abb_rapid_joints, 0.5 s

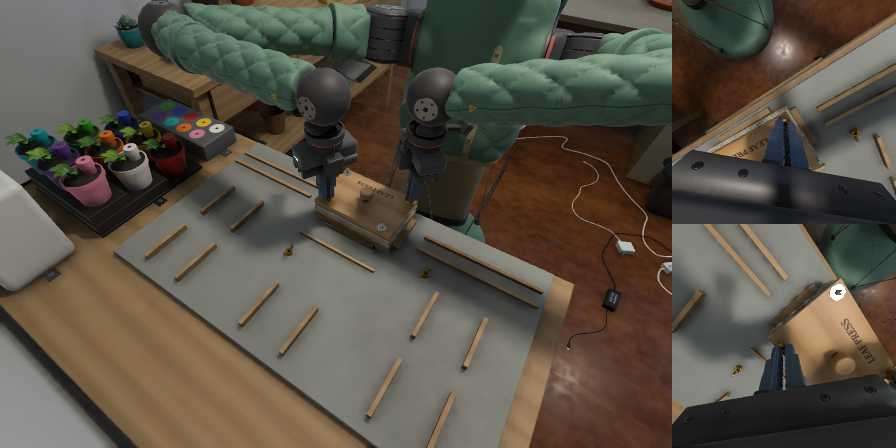R joints 102 54 -91 128 100 -92 24, 589 -190 90, 0 0 -100, -77 64 0, 6. L joints 119 27 -106 128 108 -73 39, 522 -28 90, 1 0 -100, 83 56 1, 4. Torso joints 455. Camera 1068 39 598, -60 -26 -75, -40 92 0
T_ROB_R: MoveAbsJ [102.1,54.0,-91.3,128.3,100.4,-92.3,24.0], vmax, fine, tool0;
T_ROB_R: g_MoveTo 5.6;
T_ROB_L: MoveAbsJ [118.7,27.1,-106.1,127.9,108.4,-73.1,38.6], vmax, fine, tool0;
T_ROB_L: g_MoveTo 4.3;
Set_torso [455.4];

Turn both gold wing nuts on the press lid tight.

T_ROB_R: MoveAbsJ [102.2,54.0,-91.3,128.2,100.5,-92.3,24.4], vmax, fine, tool0;
T_ROB_R: g_MoveTo 23.6;
T_ROB_L: MoveAbsJ [118.5,27.1,-106.0,127.8,108.9,-73.2,37.9], vmax, fine, tool0;
T_ROB_L: g_MoveTo 24.3;
